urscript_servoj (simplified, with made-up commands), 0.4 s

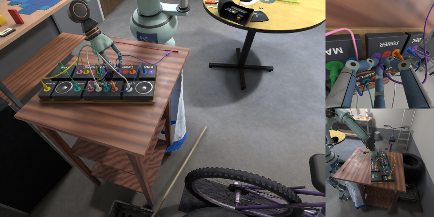R joints 8 30 92 40 53 -110, 545 46 938, 12 48 -87, 19 85 49, 6, tips 0 -12 145, 10 5 145, -10 4 145. Torso joints 244. Base. Camera 1146 456 1478, -60 -21 -77, -27 96 -5
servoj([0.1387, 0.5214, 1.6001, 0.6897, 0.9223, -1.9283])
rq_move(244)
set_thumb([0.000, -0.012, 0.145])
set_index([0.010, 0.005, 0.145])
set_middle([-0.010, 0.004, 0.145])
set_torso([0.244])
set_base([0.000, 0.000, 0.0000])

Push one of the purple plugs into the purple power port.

servoj([0.1371, 0.5305, 1.5942, 0.6831, 0.9235, -1.9209])
rq_move(255)
set_thumb([0.000, 0.001, 0.138])
set_index([-0.011, -0.007, 0.131])
set_middle([0.011, -0.007, 0.131])
set_base([0.000, 0.000, -0.0006])
